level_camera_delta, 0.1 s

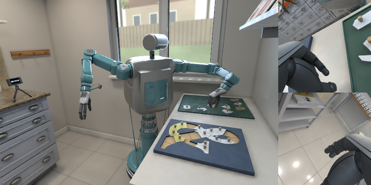R -348 405 954, -2 100 5, -6 5 -100, 96, tips 15 -12 123, 21 106 124, 4 106 125. L 515 448 1093, -1 100 0, 99 1 11, 9, tips 15 -30 125, 15 -64 125, 7 -43 74. Base. Camera 527, -1 28 96, 100 4 0

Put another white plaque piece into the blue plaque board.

R500500500 L552500517500509499499t500500500i500500500m500500500 B500500500
